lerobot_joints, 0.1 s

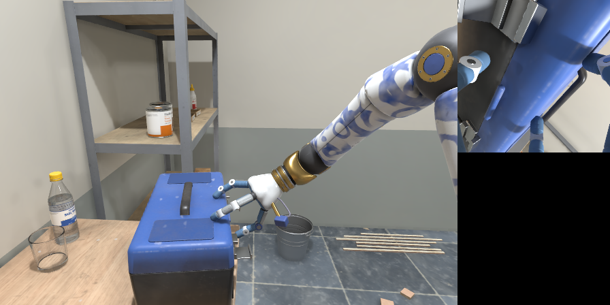R joints -16 21 6 113 70 53 -122, 428 353 1041, -6 81 -58, -4 58 81, 107, tips 0 -59 147, 52 35 146, -52 35 146. Torso joints 524. Camera -167 301 1385, 95 7 -30, 7 -100 0
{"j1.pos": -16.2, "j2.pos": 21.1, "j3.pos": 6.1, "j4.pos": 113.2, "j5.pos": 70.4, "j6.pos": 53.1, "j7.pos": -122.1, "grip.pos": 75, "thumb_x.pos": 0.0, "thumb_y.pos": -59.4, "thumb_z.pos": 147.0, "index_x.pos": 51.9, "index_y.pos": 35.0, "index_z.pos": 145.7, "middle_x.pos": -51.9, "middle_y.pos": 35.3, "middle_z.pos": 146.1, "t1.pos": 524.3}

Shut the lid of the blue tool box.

{"j1.pos": -16.7, "j2.pos": 21.9, "j3.pos": 6.3, "j4.pos": 113.1, "j5.pos": 70.4, "j6.pos": 51.9, "j7.pos": -122.4, "grip.pos": 66, "thumb_x.pos": 0.0, "thumb_y.pos": -59.7, "thumb_z.pos": 147.0, "index_x.pos": 51.6, "index_y.pos": 29.8, "index_z.pos": 146.4, "middle_x.pos": -51.7, "middle_y.pos": 29.0, "middle_z.pos": 146.5, "t1.pos": 523.8}
